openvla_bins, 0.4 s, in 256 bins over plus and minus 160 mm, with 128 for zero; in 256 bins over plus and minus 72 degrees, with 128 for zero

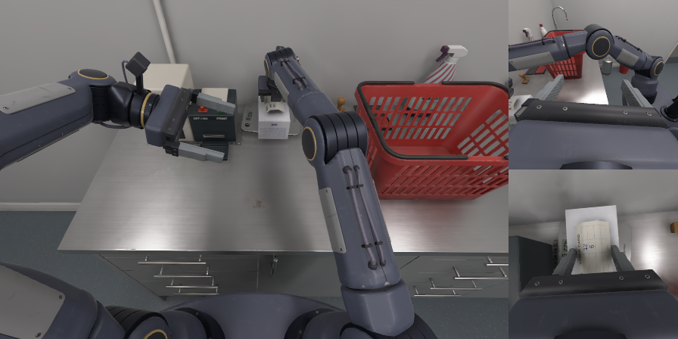R 68 -250 857, 0 11 99, 100 0 0, 67. L -58 -72 450, 96 24 15, -12 83 -55, 110. Camera 1542, 0 -62 -78

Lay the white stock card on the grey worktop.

138 152 84 128 126 125 154 128 128 128 128 128 128 255
